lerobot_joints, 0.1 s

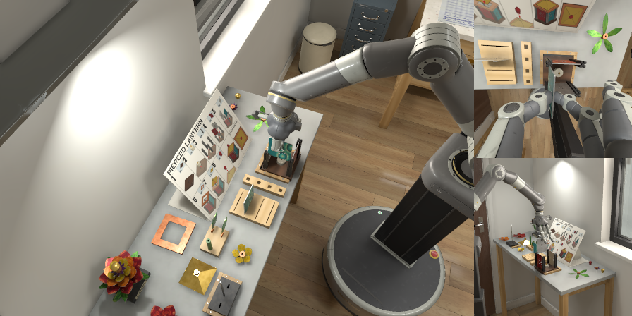R joints 60 38 -1 93 -25 59 88, 320 -527 1091, -12 -5 -99, -91 -38 13, 0, tips 0 -11 175, 30 103 173, 0 7 177, -30 106 172. Torso joints 930. Base. Camera 937 -63 2154, -36 -41 -84, -72 69 -3
{"j1.pos": 59.5, "j2.pos": 38.3, "j3.pos": -0.8, "j4.pos": 93.1, "j5.pos": -25.0, "j6.pos": 58.5, "j7.pos": 87.7, "grip.pos": 0, "thumb_x.pos": 0.0, "thumb_y.pos": -11.0, "thumb_z.pos": 174.6, "index_x.pos": 30.3, "index_y.pos": 103.0, "index_z.pos": 173.4, "middle_x.pos": 0.0, "middle_y.pos": 7.4, "middle_z.pos": 177.3, "ring_x.pos": -30.3, "ring_y.pos": 106.0, "ring_z.pos": 171.6, "t1.pos": 929.6, "forward.pos": 0.0, "left.pos": 0.0, "turn_left.pos": 0.0}

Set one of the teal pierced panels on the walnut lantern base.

{"j1.pos": 59.3, "j2.pos": 40.3, "j3.pos": -1.2, "j4.pos": 93.3, "j5.pos": -24.2, "j6.pos": 55.8, "j7.pos": 88.8, "grip.pos": 0, "thumb_x.pos": 0.0, "thumb_y.pos": 16.5, "thumb_z.pos": 158.8, "index_x.pos": 30.3, "index_y.pos": 109.0, "index_z.pos": 169.4, "middle_x.pos": 0.0, "middle_y.pos": -35.3, "middle_z.pos": 147.7, "ring_x.pos": -30.3, "ring_y.pos": 107.9, "ring_z.pos": 170.7, "t1.pos": 929.5, "forward.pos": 0.3, "left.pos": 0.0, "turn_left.pos": 0.0}
